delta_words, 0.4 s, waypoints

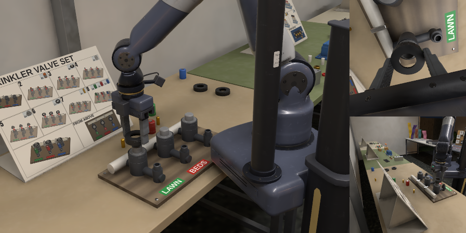R -130 520 945, 0 100 0, 76 0 -65, 58. Base. Camera 646, -2 44 90, 100 5 0

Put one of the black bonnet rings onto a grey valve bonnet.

R down 8 tipaway 0 close 8 B500500500
